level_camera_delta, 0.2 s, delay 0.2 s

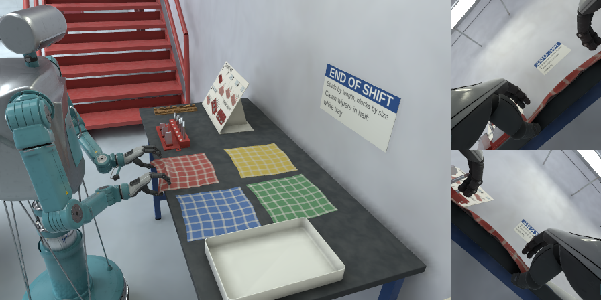R -230 832 1168, 80 53 27, 50 -85 18, 44, tips 15 18 124, 21 77 125, 4 77 125. L -294 823 1359, 80 53 28, -50 85 -17, 44, tips 15 -17 124, 21 -76 126, 4 -77 125. Base. Camera 834, 1 49 87, 100 -2 0

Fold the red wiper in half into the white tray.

R492484496500500500487t500505500i500493501m500493500 L496490499500500500487t500492500i500507500m500506500 B500500500
